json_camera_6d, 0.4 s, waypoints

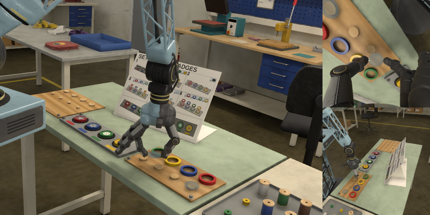R -22 144 1242, -9 93 34, -100 -9 -2, 42, tips 0 -34 176, 30 116 164, 0 31 178, -30 115 165. Camera 615, 9 -94 -34
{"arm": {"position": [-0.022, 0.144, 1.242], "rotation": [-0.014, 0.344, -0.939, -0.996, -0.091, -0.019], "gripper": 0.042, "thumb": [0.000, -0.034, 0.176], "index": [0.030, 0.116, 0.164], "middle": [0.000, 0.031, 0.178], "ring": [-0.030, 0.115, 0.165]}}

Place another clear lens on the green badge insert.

{"arm": {"position": [-0.127, 0.098, 1.343], "rotation": [0.064, 0.352, -0.934, -0.994, -0.066, -0.093], "gripper": 0.027, "thumb": [0.000, -0.032, 0.176], "index": [0.030, 0.116, 0.164], "middle": [0.000, 0.027, 0.177], "ring": [-0.030, 0.115, 0.165]}}
